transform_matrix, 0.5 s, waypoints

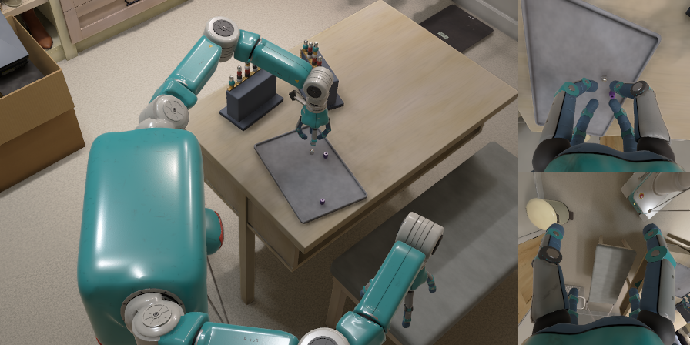R 528 -178 301, 0 0 -100, 0 100 0, 126, tips 0 -73 123, 72 0 123, 0 72 123, -72 0 123. L 448 453 82, 0 0 -100, 9 100 0, 27, tips 0 20 123, 20 0 124, 0 -20 123, -20 0 123. Base. Camera 173 -791 1514, 6 61 -79, 100 -8 1
right matrix: -1.000 0.000 -0.002 0.528 0.000 1.000 0.000 -0.178 0.002 0.000 -1.000 0.301; gripper: 0.126; thumb: 0.000 -0.073 0.123; index: 0.072 0.000 0.123; middle: 0.000 0.072 0.123; ring: -0.072 0.000 0.123
left matrix: -0.996 0.091 -0.003 0.448 0.091 0.996 -0.004 0.453 0.003 -0.004 -1.000 0.082; gripper: 0.027; thumb: 0.000 0.020 0.123; index: 0.020 0.000 0.124; middle: 0.000 -0.020 0.123; ring: -0.020 0.000 0.123
base: 0.000 0.000 0.000

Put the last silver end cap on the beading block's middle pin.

right matrix: -1.000 0.000 -0.001 0.528 0.000 1.000 0.000 -0.178 0.001 0.000 -1.000 0.302
left matrix: -0.996 0.093 0.000 0.452 0.093 0.996 -0.005 0.451 -0.001 -0.005 -1.000 0.060; gripper: 0.028; thumb: 0.000 0.021 0.123; ring: -0.021 0.000 0.123
